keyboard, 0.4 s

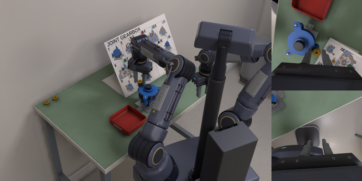R 310 1150 1295, 0 100 0, 91 1 42, 35. L 19 1168 1406, 0 100 0, -89 1 45, 33. Base. Camera 1282, 0 66 75, 100 0 0

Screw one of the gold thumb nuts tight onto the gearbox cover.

L> x33
